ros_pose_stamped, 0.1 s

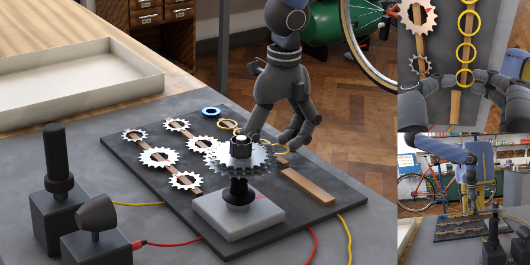R 691 -252 34, -1 0 -100, -100 8 1, 29, tips 0 -25 158, 15 26 160, -15 26 159. Camera 1470 462 630, -56 -68 -47, -78 63 1
pose: {position: {x: 0.6907, y: -0.2523, z: 0.0342}, orientation: {x: 0.678, y: -0.735, z: -0.003, w: 0.001}}
gripper: {position: 0.0287}
thumb: {thumb_x: 0.0000, thumb_y: -0.0254, thumb_z: 0.1578}
index: {index_x: 0.0152, index_y: 0.0255, index_z: 0.1597}
middle: {middle_x: -0.0152, middle_y: 0.0261, middle_z: 0.1593}

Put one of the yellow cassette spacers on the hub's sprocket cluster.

pose: {position: {x: 0.6913, y: -0.2519, z: 0.0521}, orientation: {x: 0.677, y: -0.736, z: -0.003, w: 0.001}}
gripper: {position: 0.0258}
thumb: {thumb_x: 0.0000, thumb_y: -0.0240, thumb_z: 0.1574}
index: {index_x: 0.0152, index_y: 0.0236, index_z: 0.1595}
middle: {middle_x: -0.0152, middle_y: 0.0241, middle_z: 0.1592}
